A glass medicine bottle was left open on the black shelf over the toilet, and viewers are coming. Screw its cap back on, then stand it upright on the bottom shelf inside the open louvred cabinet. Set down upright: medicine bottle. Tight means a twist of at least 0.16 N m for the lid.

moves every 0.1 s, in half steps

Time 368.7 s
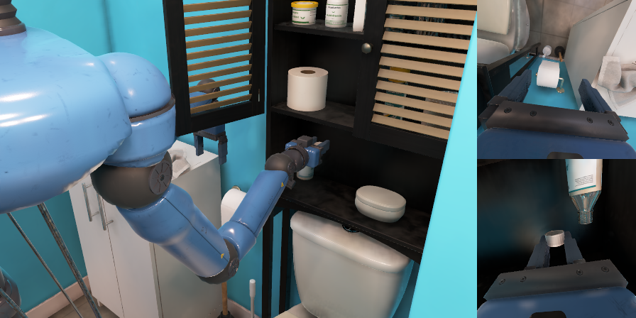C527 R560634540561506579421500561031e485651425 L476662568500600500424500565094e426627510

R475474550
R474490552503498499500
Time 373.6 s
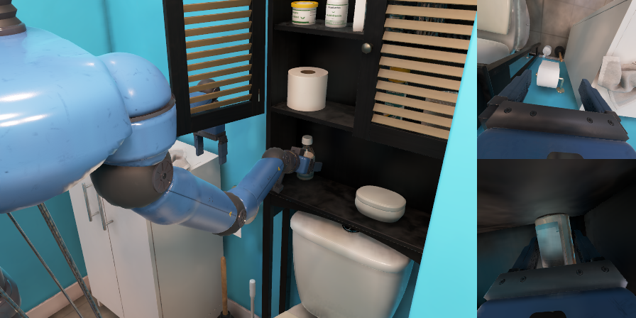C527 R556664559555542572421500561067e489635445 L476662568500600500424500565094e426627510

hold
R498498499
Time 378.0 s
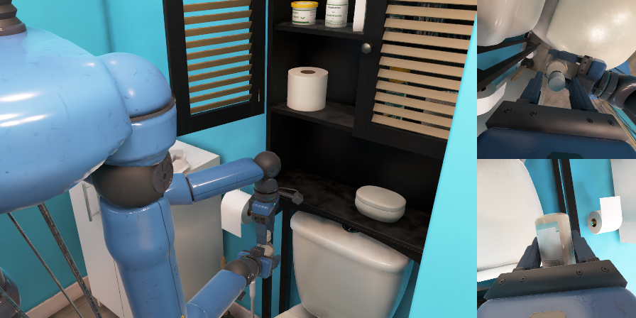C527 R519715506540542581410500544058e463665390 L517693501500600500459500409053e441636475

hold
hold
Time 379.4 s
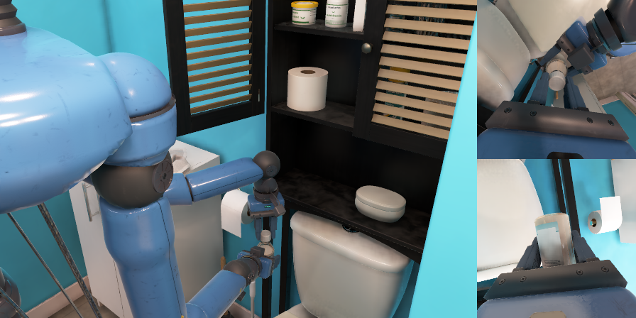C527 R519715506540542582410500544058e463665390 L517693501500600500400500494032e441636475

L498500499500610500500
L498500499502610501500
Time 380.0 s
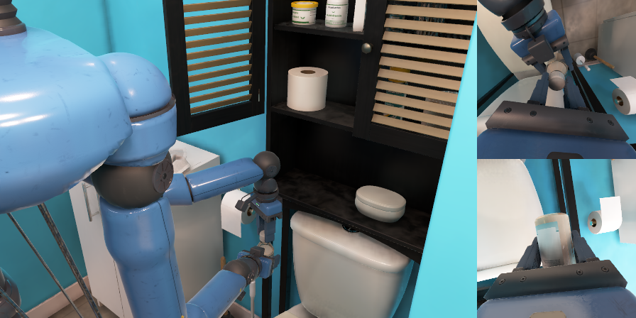C527 R519715506540542581410500544058e463665390 L517693501501600500463500593032e441636475

L497500501501608503500
L497500501502610501500
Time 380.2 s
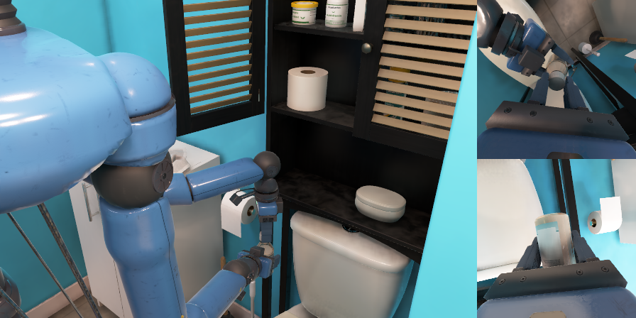C527 R519715506540542581410500544058e463665390 L517693500500600500504500600032e441636475

L497500501502610501500
L499500502502608501500
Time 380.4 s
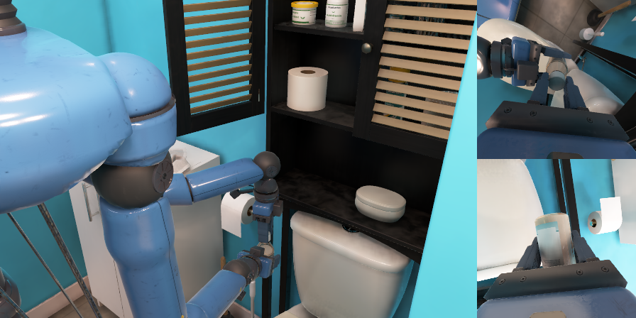C527 R519715506540542581410501544058e463665390 L517693500500600500536500593032e441636475

L498500503502608501500
L498500503502608501500
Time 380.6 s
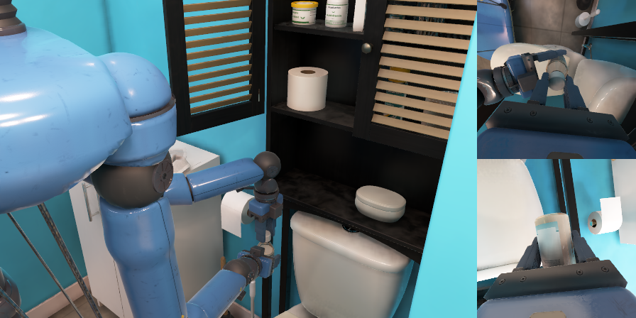C527 R519715506540543581410501544058e463665390 L517693500500600500577500563032e441636475

L498500503500608500500
L499500502500608500500
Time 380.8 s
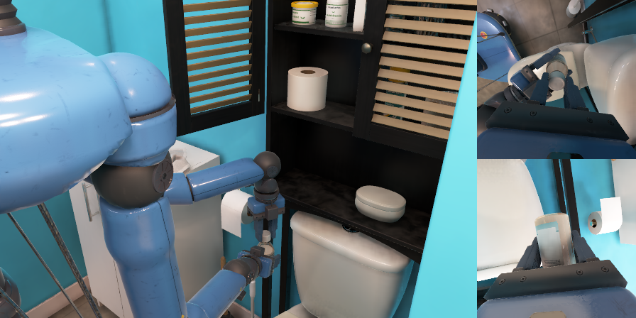C527 R519715506540543581410501544058e463665390 L517693500500600499596501527032e441636475

L499500502503608499500
L499500502501596498500
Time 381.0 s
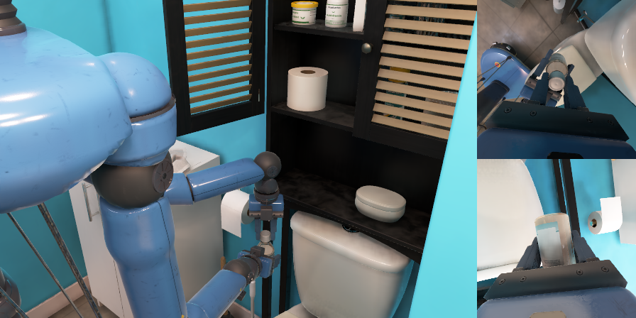C527 R519715506540543581410501544058e463665390 L517693500499600500600501496032e441636475

L499500502501578498500
L499500502501558498500
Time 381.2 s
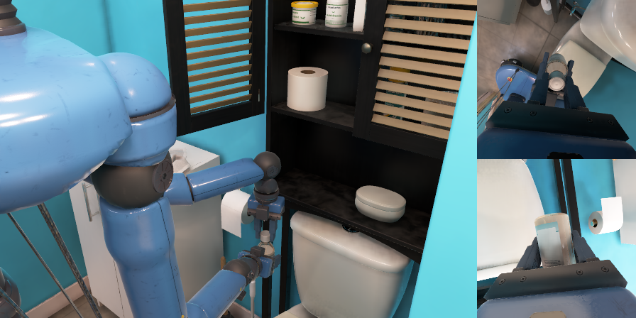C527 R520715506540543581410501544058e463665390 L517694500500600500592500462032e441636475

L499500502500540500500
L499500502500522500500
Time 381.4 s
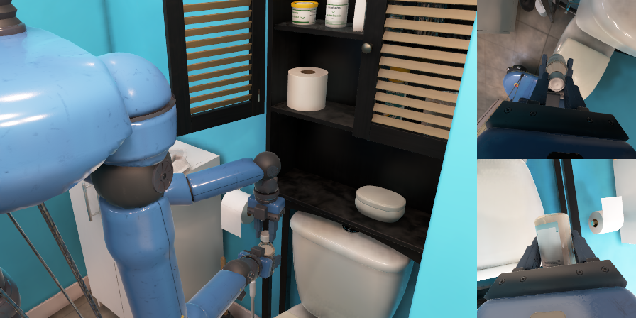C527 R520715506541542581410501545058e463665390 L517694501500600499587500451032e441636475

L497500501502510501505
hold
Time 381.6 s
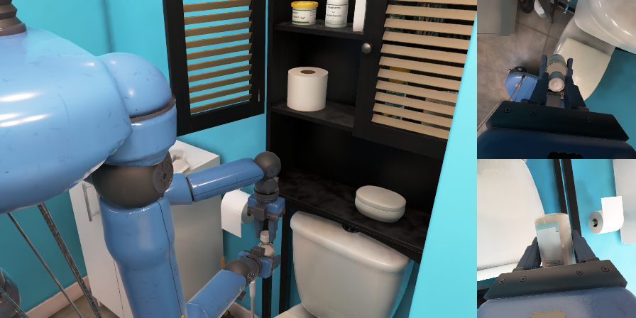C527 R520715506541542581410501545058e463665390 L517694501500600500586500449032e441636475

hold
hold
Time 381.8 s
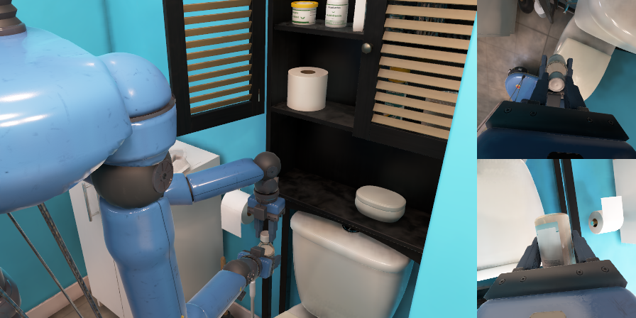C527 R520715506541542581410501545058e463665390 L517694501500600500586500449032e441636475

hold
hold
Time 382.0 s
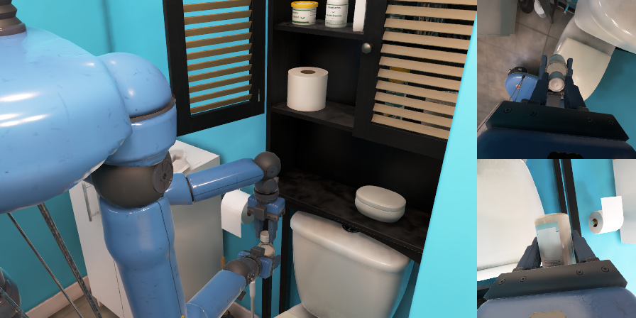C527 R520715506541542581410501545058e463665390 L517694501500600500586500449032e441636475

L497500501500516500500
L497500501500530500500
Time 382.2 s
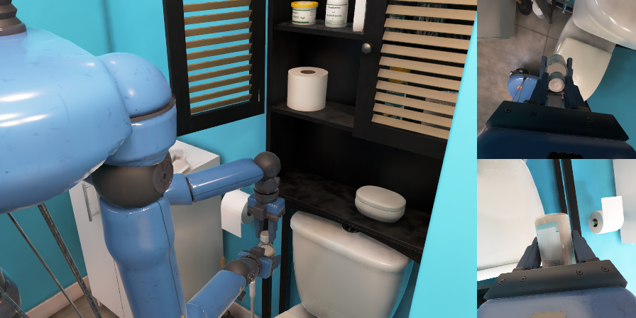C527 R520715506541542581411501545058e463665390 L517694501501600500582499443032e441636475

L496500500501522503500
hold
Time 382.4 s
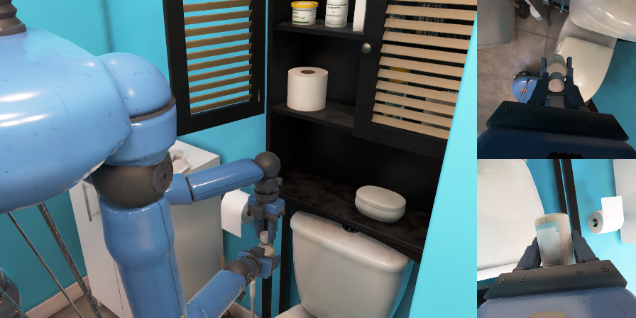C527 R520715506541542581411501545058e463665390 L517694501500600500579500438032e441636475

hold
L500498500500500500500
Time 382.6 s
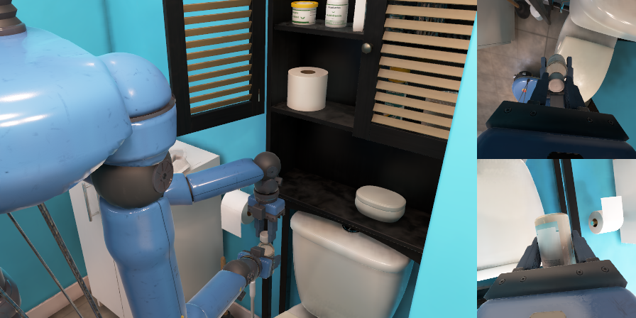C527 R520715506541542581410500545058e463665390 L517694501500600500579500438032e441636475

hold
hold
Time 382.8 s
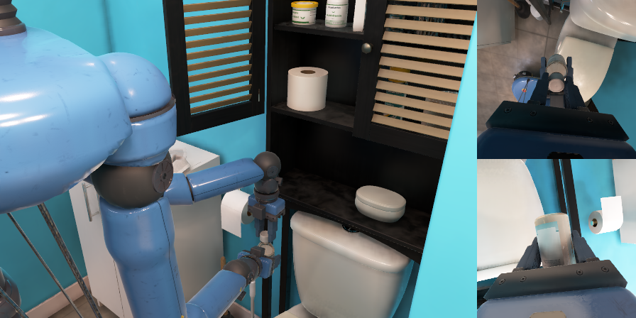C527 R520715506540542581410500544058e463665390 L517693501500600500579500439032e441636475

hold
L498500499500500500520
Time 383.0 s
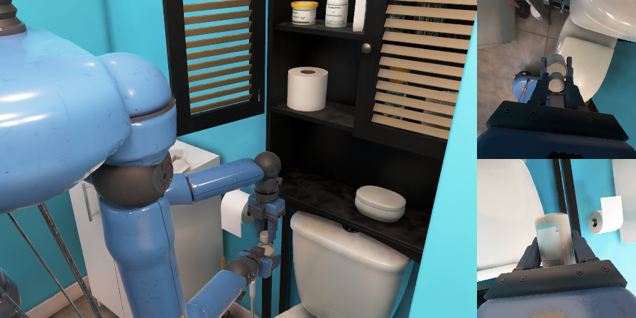C527 R520715506540542581410500544058e463665390 L517694501500600500579500439032e441636475

hold
R497498501500498500500
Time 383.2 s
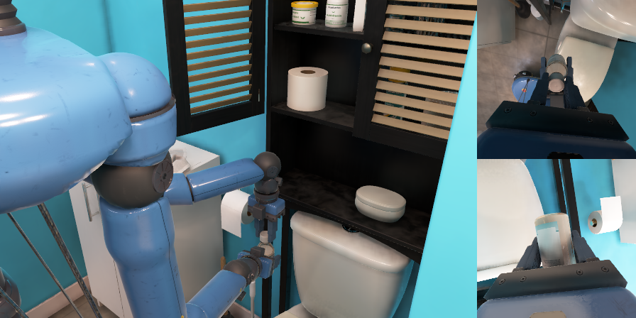C527 R519715506540542581410500544058e463665390 L517694501500600500579500439032e441636475

hold
hold
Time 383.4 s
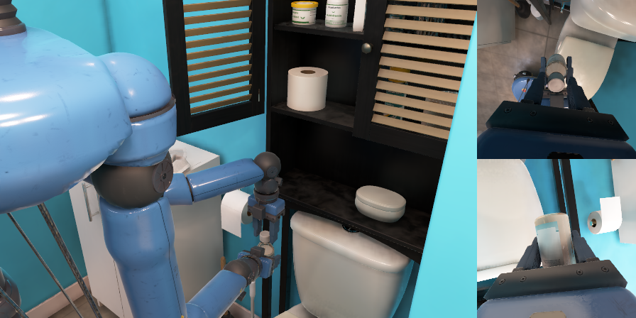C527 R519715506539542582410500543058e463665390 L517694501500600500579500439051e441636475

hold
L500498500
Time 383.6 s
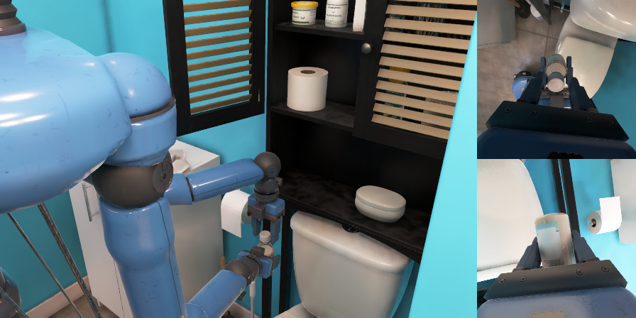C527 R519715506539542582410500543058e463665390 L517694501500600500579500439052e441636475

L500490500500502500500
L497478501
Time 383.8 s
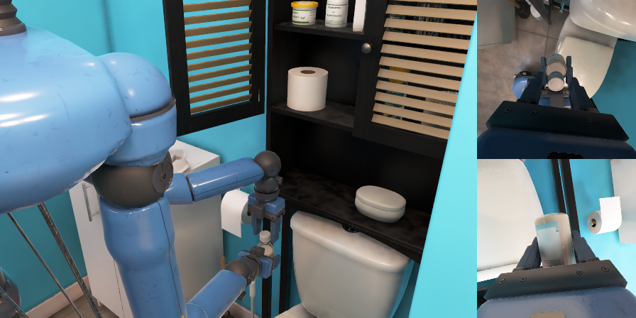C527 R519715506539542582410500543058e463665390 L517692501500600500579500438052e441636475

L485470510500500500500
L472470521500496500500
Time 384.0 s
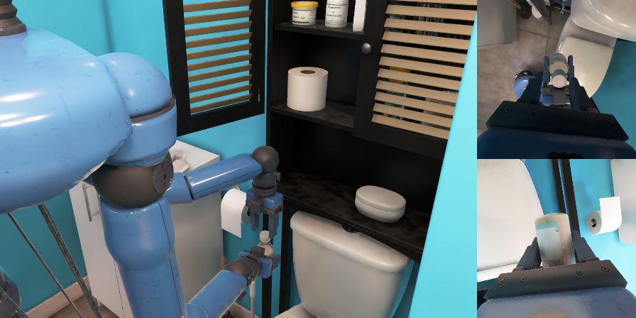C527 R519715506539542582410500543058e463665390 L515689502500600500579500439052e440637475

R509494496 L455480538500488500500
R521490491 L436492555500482500500
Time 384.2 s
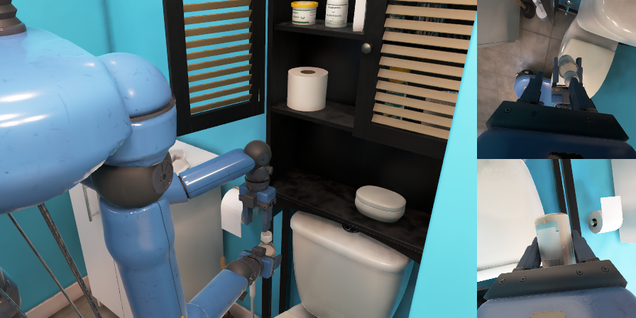C527 R521714505539542582410500543058e463665390 L509687507500600500582500443052e437639477

R541484485 L424498562500480500500
R564476477 L424500562499480502500
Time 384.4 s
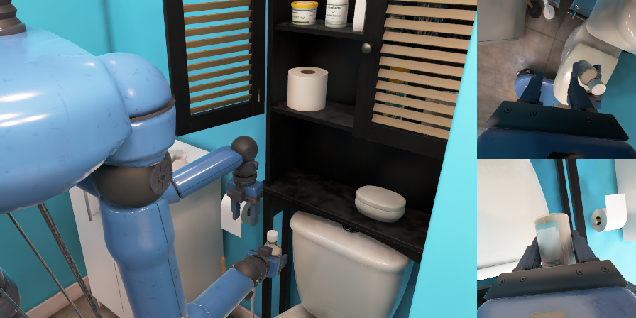C527 R524713504539543582410500543058e463665390 L503687513501600500585499448052e431643479

R575458474500502500500 L432500558499482502500
R575438474500504500500 L441500549502486501500
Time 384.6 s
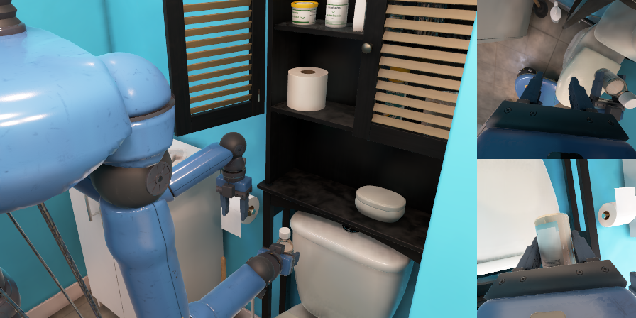C527 R535707501540543581410500544058e465665390 L493687521500600500590499456052e427646481

R557420482500508500500 L457500535502490501500
R535404492500510500500 L474498522500492500500
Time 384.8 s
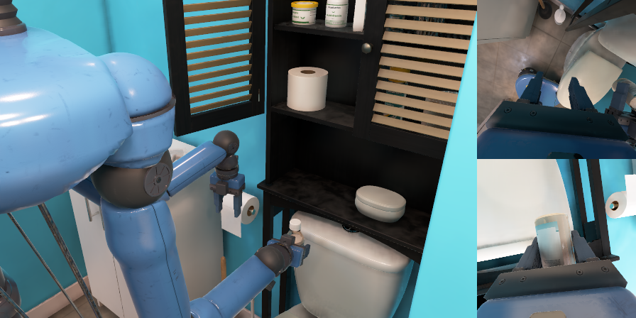C527 R541698499542543580412500547058e465665390 L489687524500600500591500459052e424647482

R519396499501510498500 L487498511
R511394502501510498500
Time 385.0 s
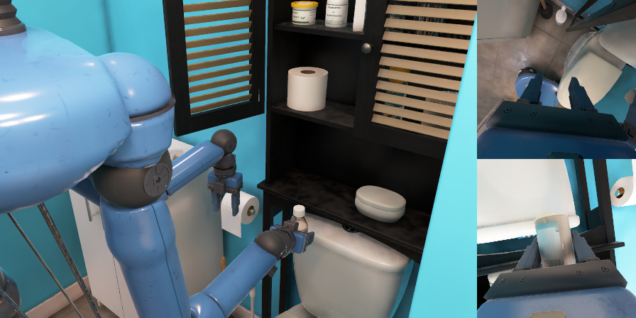C527 R542686499545542578413500550058e466665391 L488687525500600500592500460052e423648483

R507394504500510500500
R507394504500510500500
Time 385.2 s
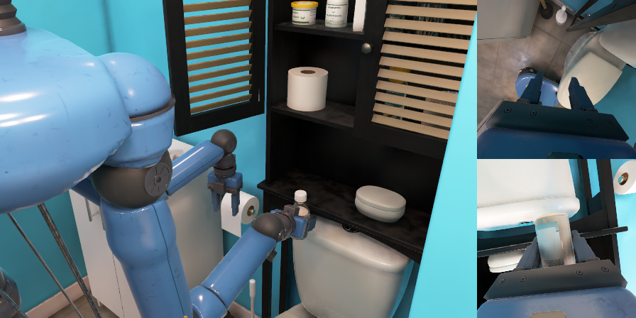C527 R543675499548543576415500553058e466664392 L488687525500600500592500460052e423647483

R507392504500510500500
R507394504500510500500
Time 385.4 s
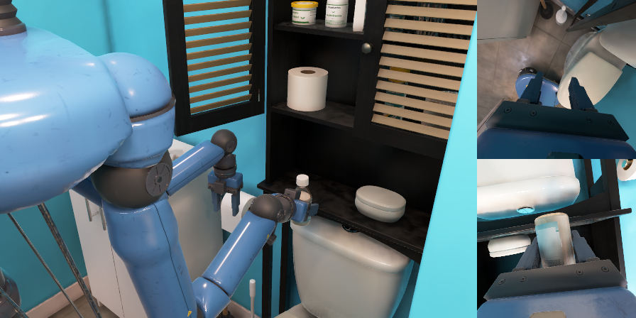C527 R544663500551543574418500557058e468664395 L488687525500600500592500460052e423647483

R507394504501510498500
R507394504501510498500
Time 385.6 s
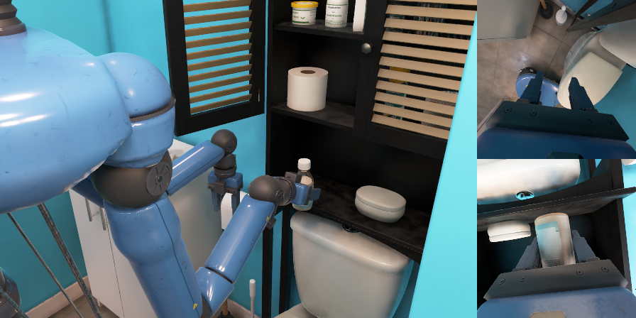C527 R545651500554543572420500560058e471663399 L488687525500600500591500460052e423647483

R507394504500510500500
R507394504500510500500
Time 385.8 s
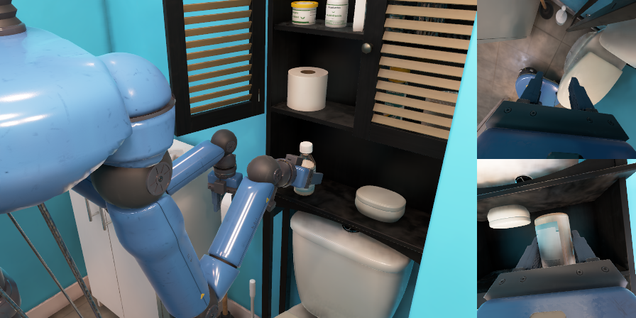C527 R546639501557543570422500563058e474661404 L488687525500600500591500460052e423647483

R507394504500510500500
R507392504500510500500
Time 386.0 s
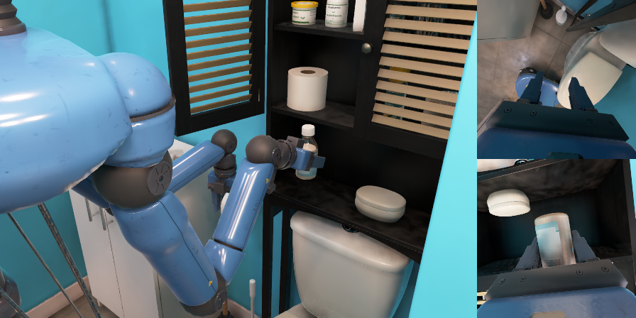C527 R547628501560543568425500566058e478659411 L488687525500600500591500460052e423647483

R505392503501510498500
R505394503501510498500
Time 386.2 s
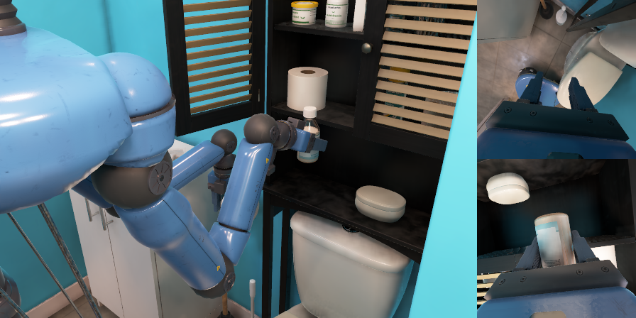C527 R547616501563542565428500569058e483655419 L488687525500600500591500460052e423647483

R509396505500510500500
R515398511500510500500
